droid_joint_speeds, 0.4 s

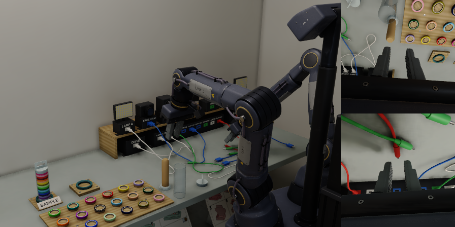R joints -12 24 -8 118 -86 13 74, 525 -183 844, 61 6 -79, -10 100 0, 19. L joints -1 -18 4 107 -20 74 4, 337 290 1047, 31 -1 -95, 1 100 0, 25. Torso joints 397. Base. Camera -702 1105 1593, 74 -58 -34, -61 -79 0

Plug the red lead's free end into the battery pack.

[0.24, 0.18, 0.18, -0.02, -1.05, 0.02, 0.93, 0.83, 0.00, 0.00, 0.00, 0.00, 0.00, 0.00, 0.00, 0.77, 0.000, 0.000, 0.000, 0.000]
